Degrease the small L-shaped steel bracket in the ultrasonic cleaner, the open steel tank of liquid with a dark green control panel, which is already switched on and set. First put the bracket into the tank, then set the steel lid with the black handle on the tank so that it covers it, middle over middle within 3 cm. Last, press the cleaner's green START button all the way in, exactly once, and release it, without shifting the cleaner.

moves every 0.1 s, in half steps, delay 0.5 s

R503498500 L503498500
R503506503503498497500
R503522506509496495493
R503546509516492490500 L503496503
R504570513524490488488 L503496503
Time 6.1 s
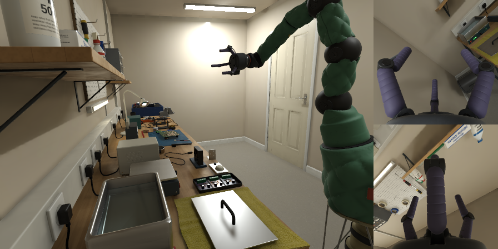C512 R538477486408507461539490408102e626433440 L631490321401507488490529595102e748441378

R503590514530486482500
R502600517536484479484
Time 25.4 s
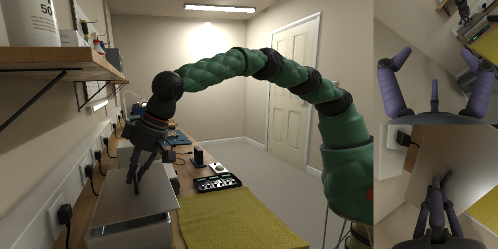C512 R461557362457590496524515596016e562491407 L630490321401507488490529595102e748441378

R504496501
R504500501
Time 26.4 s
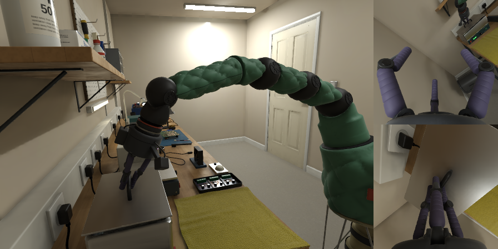C512 R459559361456590496524515596016e561494407 L631490321401507488490529595102e748441378

R504504501
R504506501
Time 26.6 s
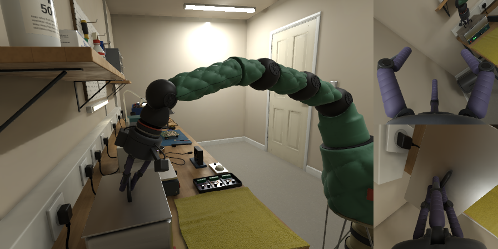C512 R459560361456590496524515596016e561494407 L631490321401507488490529595102e748441378

R504494501
hold
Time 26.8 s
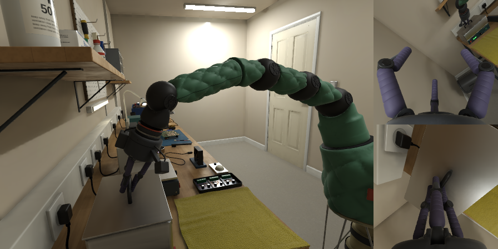C512 R459561361456590496524515596016e561494407 L631490321401507488490529595102e748441378

hold
hold
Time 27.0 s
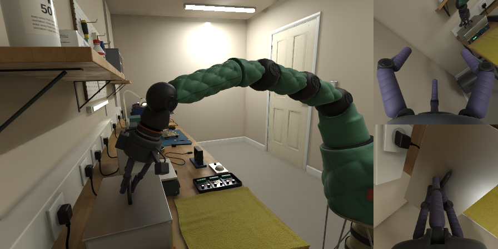C512 R459562361456590496524516596016e561494407 L631490321401507488490529595102e748441378

hold
hold
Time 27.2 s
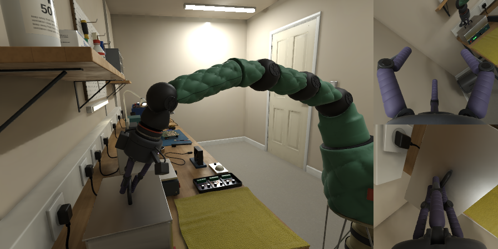C512 R459562361456590496524516596016e561494407 L631489321401507488490529595102e748441378

R504494501500500500519
R504496501
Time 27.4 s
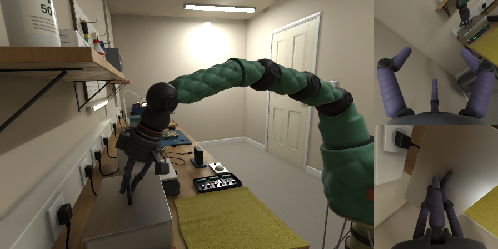C512 R459562361456590496524516596016e561494407 L631490321401507488490529595102e748441378

hold
hold
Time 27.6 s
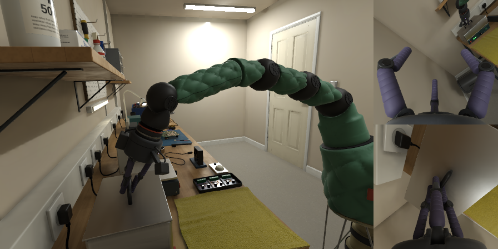C512 R459562361456590496524516596016e561494407 L630490321401507488490529595102e748441378

hold
hold
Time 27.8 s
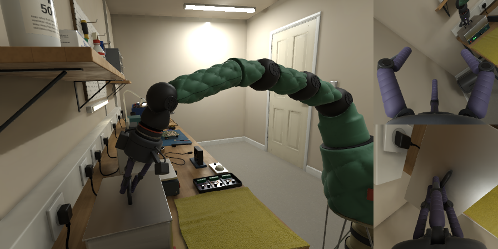C512 R459562361456590496524516596016e561494407 L631490321401507488490529595102e748441378

hold
R510488502497504500500
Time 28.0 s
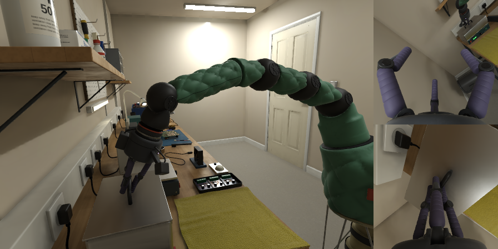C512 R459562361456590496524516596016e561494407 L631490321401507488490529595102e748441378

R518474505493510498500
R531458515486520500500
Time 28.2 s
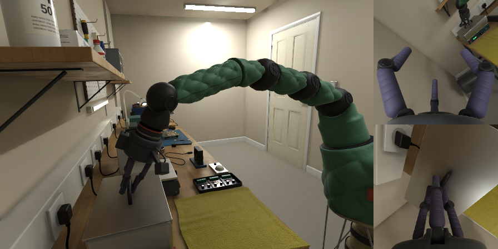C512 R459561361456590496524516596034e561494407 L631490321401507488490529595102e748441378

R548444529480528500492
R564452552476534501500
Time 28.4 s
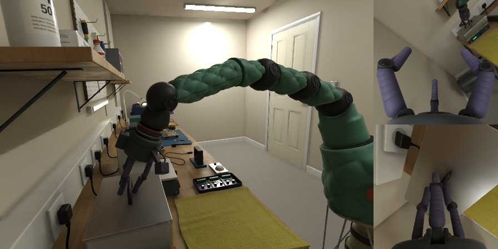C512 R459561362456590496524516596034e561494407 L631490321401507488490529595102e748441378

R576466574473538501487
R576488582472540499500
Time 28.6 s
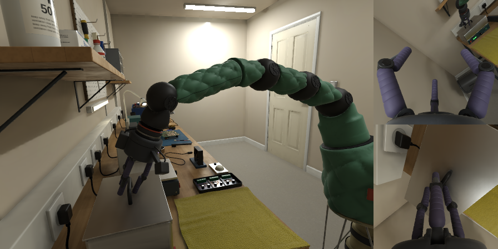C512 R459561362457590496525516595035e562492407 L631490321401507488490529595102e748441378

R568508576470542498493
R555528566470542498500
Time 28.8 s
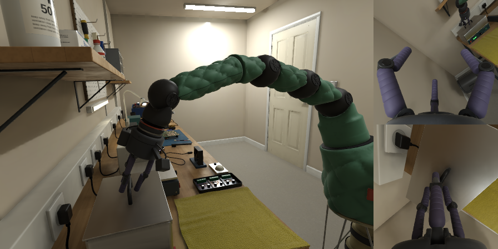C512 R461558362456590495530520593035e564485411 L630490321401507488491529595102e748441378

R547546555470542498495
R541566549472542499500
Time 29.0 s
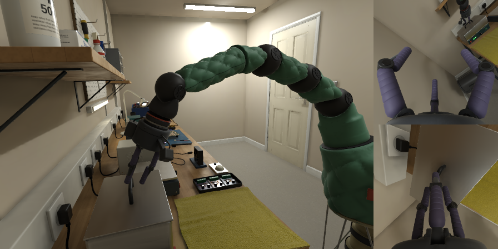C512 R466554367455589493539526588030e567475417 L631490321401507488491529595102e748441378

R537584545472540499497
R532602539472540499500
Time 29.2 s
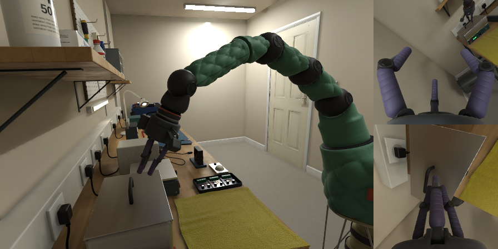C512 R472553373454588491549533581020e571468424 L631489321401507488491529595102e748441378

R529618533472540499500
R531640529473538498500
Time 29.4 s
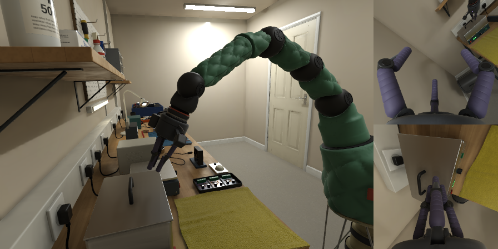C512 R477556379453588489558540571014e573465428 L631489321401507488491529595102e748441378

R531678529478536491491
R526698527482532484500
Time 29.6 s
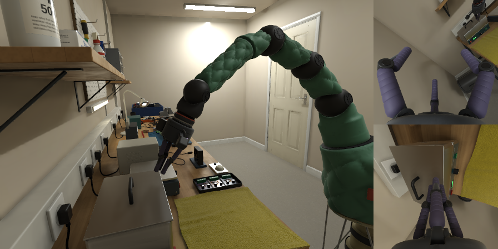C512 R480562382452587488566545561009e574465430 L631490321401507488491529595102e748441378

R496628510482526493500 L483500502
R504546507489518500500 L501494501
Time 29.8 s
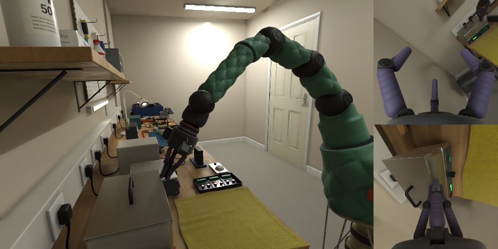C512 R481567385449584485571552549008e575467431 L631489321401507488490529595102e748441378

L517492503
R511500503
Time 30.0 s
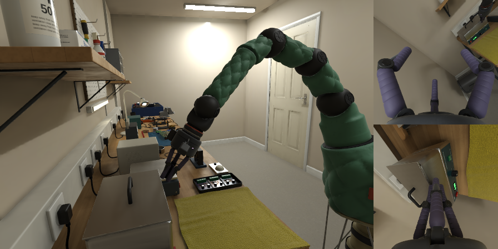C512 R483570386443581483572559536007e574473432 L633489321401506488490529595102e748441378

L506498500
hold
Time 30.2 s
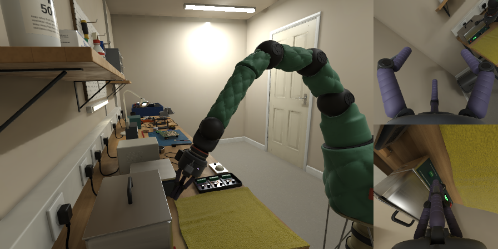C512 R484592389448584484579555527002e572483431 L630490321401508488491529595102e748441378

hold
hold
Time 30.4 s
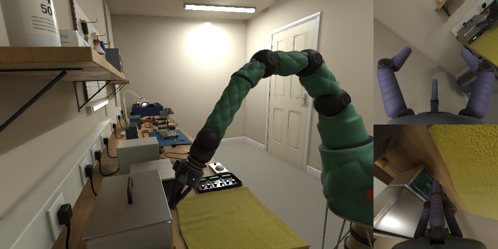C512 R484596389447583484581555521002e573485431 L630490321401507488491529595102e748441378

R504494501
R501492501
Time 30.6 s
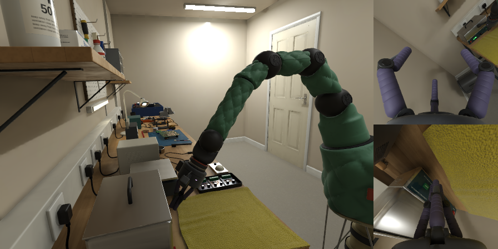C512 R486596389447583484581556520002e574486430 L631489321401507488490529595102e748441378

hold
hold
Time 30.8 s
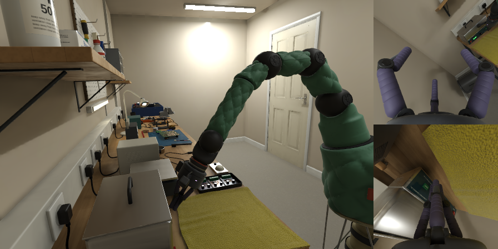C512 R485597389447583484581555520002e573486430 L631490321401507488490529595102e748441378

hold
hold
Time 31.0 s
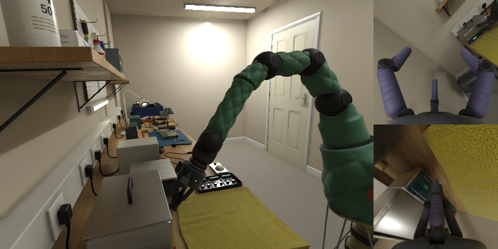C512 R485596389447583484581555520002e574486430 L631490321401507488490529595102e748441378

hold
R499496499497500500500
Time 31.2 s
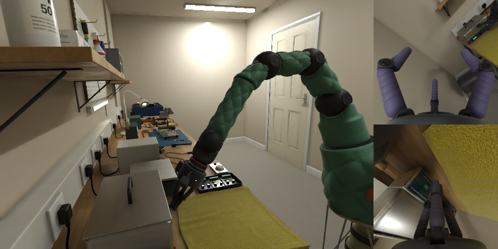C512 R485596390447583484581556520002e573485430 L631489321401507488490529595102e748441378

R494496500
R492496500
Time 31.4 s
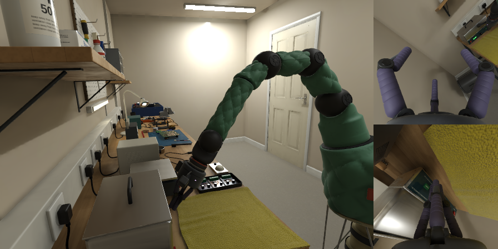C512 R485596390447583484581555520002e573485430 L630490321401507488490529595102e748441378

R492496500499498501500
R492496497
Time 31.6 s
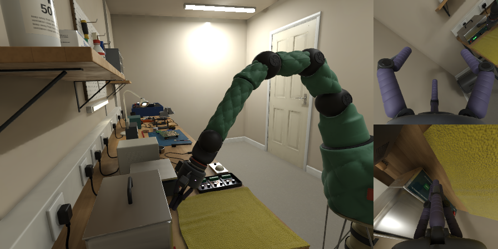C512 R485596390447583484581555520002e573485430 L631490321401507488490529595102e748441378

R492496497
R492496497
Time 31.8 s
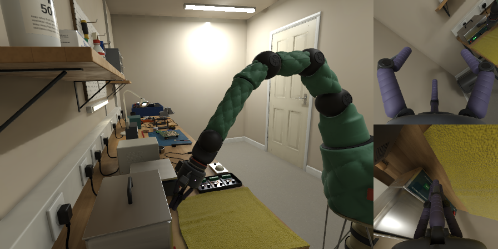C512 R485596389447583484581556520002e573485431 L631490321401507488490529595102e748441378

R493498498
R492496500
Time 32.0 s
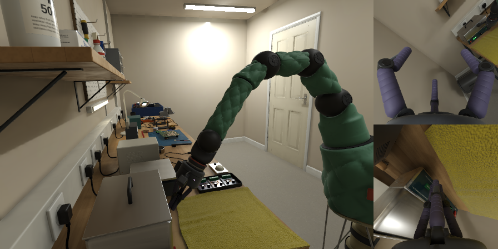C512 R484596389447583483581556520002e572486431 L631490321401507488490529595102e748441378

R494496500
R496496499
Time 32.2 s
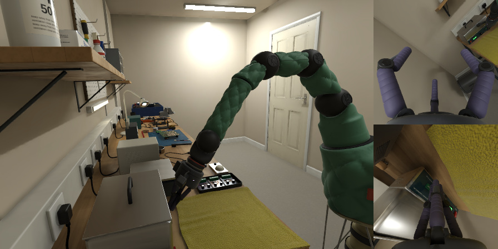C512 R483596389447583483580556520002e571486430 L631490321401507488490529595102e748441378

R493494498
R493494498
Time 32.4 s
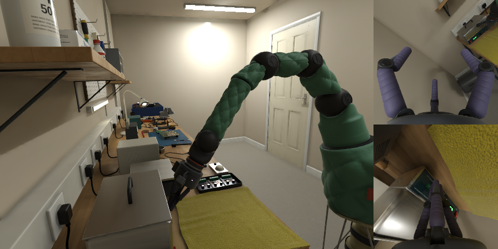C512 R482596389447583483580556520002e571486430 L631490321401507488490529595102e748441378

R493494498
R492494497
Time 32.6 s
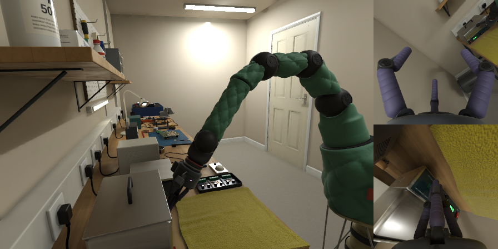C512 R481596389447583483580556520002e570486430 L631490321401507488490529595102e748441378

R489494497
R486494497
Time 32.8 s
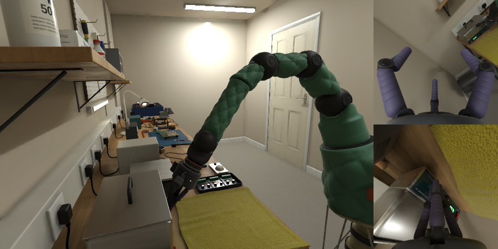C512 R481596389447583483580556520002e570486430 L631490321401507488490529595102e748441378

R501496501
hold
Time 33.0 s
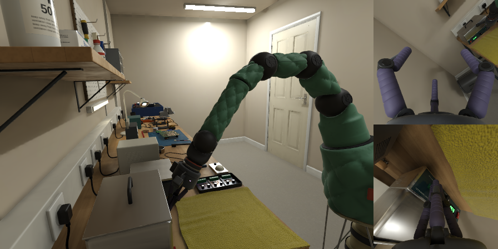C512 R481596389447583483581556520002e569486430 L631489321401507488490529595102e748441378

hold
R501496501500500500500
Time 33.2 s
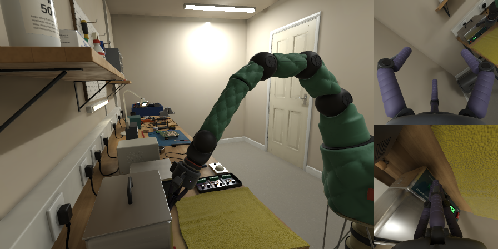C512 R481596389447583483581555520002e569486430 L631489321401507488490529595102e748441378

hold
R500496500
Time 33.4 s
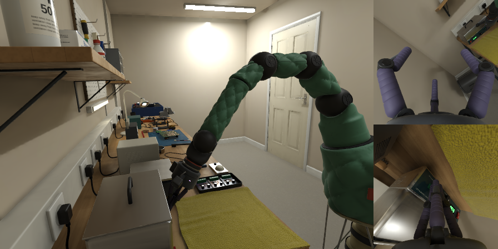C512 R481596389447583483581555520002e569486430 L631489321401507488490529595102e748441378

R507494502
R523494506
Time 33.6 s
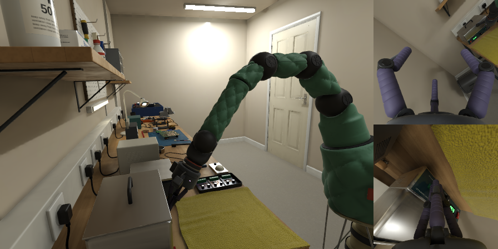C512 R481596389447583483580556520002e570486430 L630490321401507488490529595102e748441378

R530494508
hold
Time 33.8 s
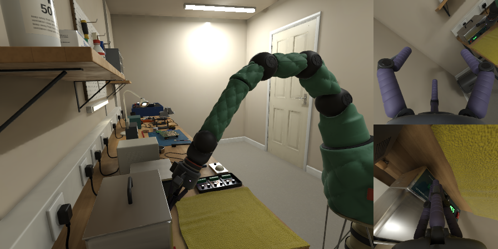C512 R481596389447583483581556520002e570486430 L631490321401507488490529595102e748441378

hold
hold
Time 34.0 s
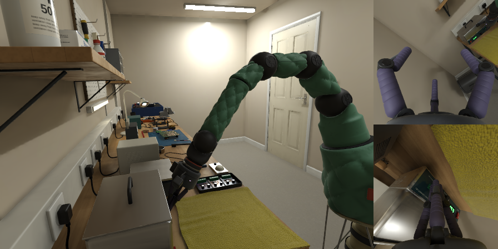C512 R481596389447583483581556520002e570486430 L631490321401507488490529595102e748441378

hold
hold
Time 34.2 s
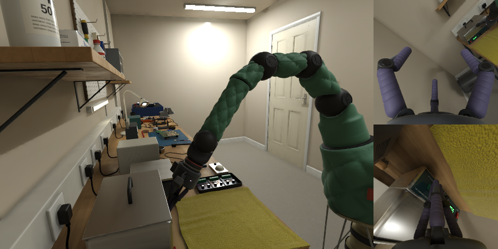C512 R482596389447583483581556520002e572486431 L630490321401507488490529595102e748441378

hold
R506496500
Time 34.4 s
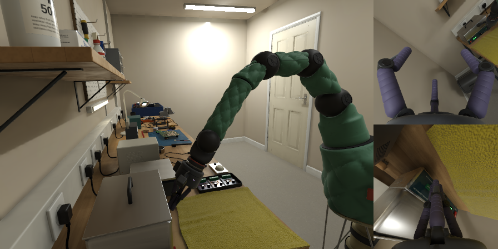C512 R484596390447583483580556520002e573485431 L631490321401507488490529595102e748441378

hold
hold
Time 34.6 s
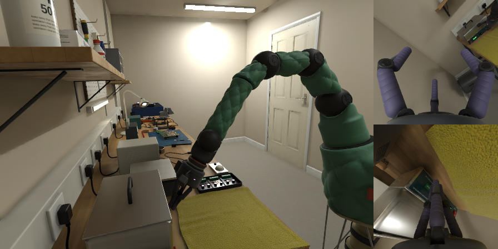C512 R484596390447583483581556520002e573485431 L631490321401507488490529595102e748441378

hold
R503496500
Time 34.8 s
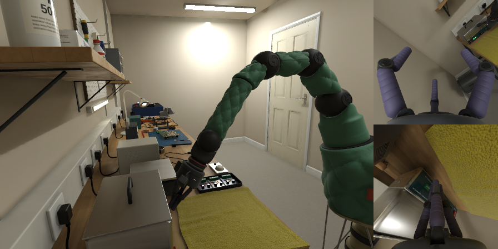C512 R484596390447583483581556520002e573485431 L630490321401507488490529595102e748441378

hold
hold
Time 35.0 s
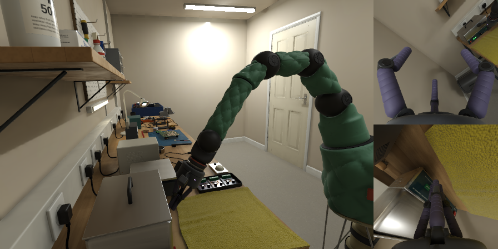C512 R484596390447583483581556520002e573485431 L631490321401507488490529595102e748441378

R517484506500500500510
R535470511500500500513
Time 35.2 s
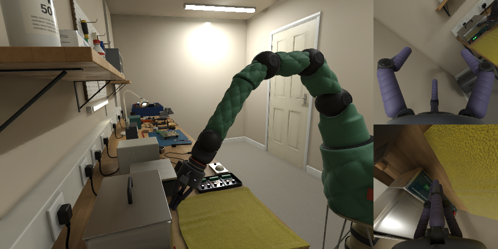C512 R485596390447583483581556520002e573485431 L631490321401507488490529595102e748441378

R559450518
R582434524500500500538e581448530
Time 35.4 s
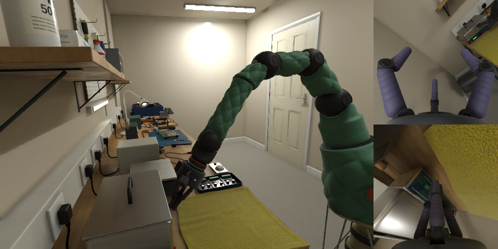C512 R485596390447583483581556520002e573485431 L631490321401507488490529595102e748441378

R596422527e595438536
R606418529500500500540e602430540
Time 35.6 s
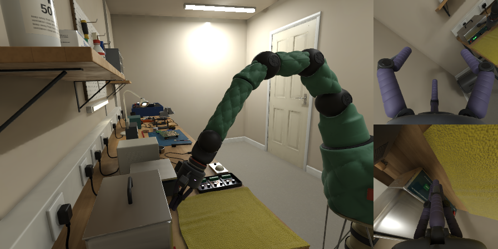C512 R485596390447583483581556520002e573485431 L631490321401507488490529595102e748441378

R611416529e601426542
R611416529500500500540e602426543
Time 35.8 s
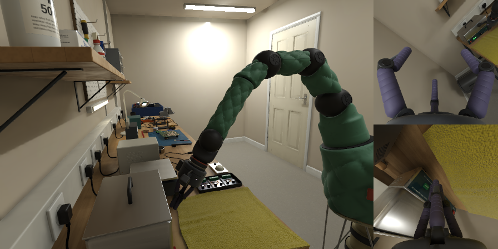C512 R487594390447583483581556520005e577482432 L630490321401507488491529595102e748441378

R608420529500500500528e600432543
R601426527500500500519e593438541
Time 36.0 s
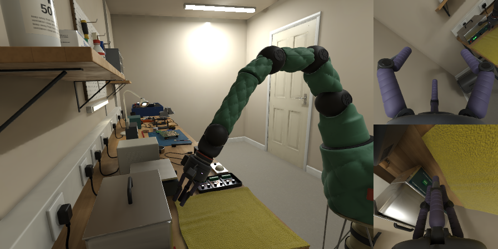C512 R494589392447583483580556520037e585477435 L630490321401507488491529595102e748441378

R584440521
R563454517
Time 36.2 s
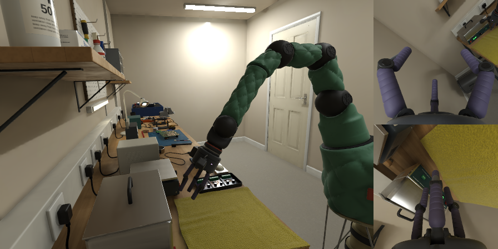C512 R502582395446583483580556520055e593471439 L631490321401507488490529595102e748441378

R538472511
hold
